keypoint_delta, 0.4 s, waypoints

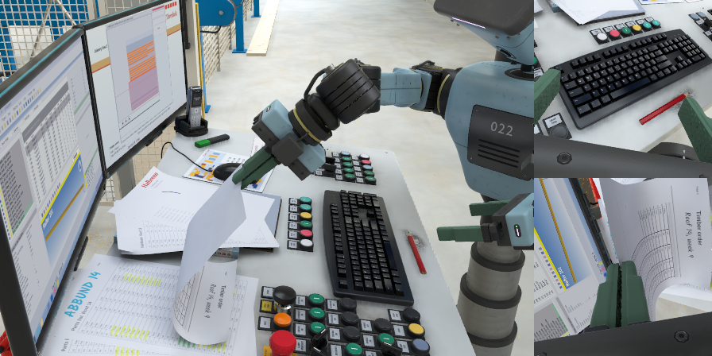R -41 359 748, -74 67 5, 67 74 -4, 1. L 312 440 752, -69 40 61, 68 6 73, 110. Camera 578, 0 43 90, 100 1 0

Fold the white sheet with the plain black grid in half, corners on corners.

R502485502503503499497496499 L500500500
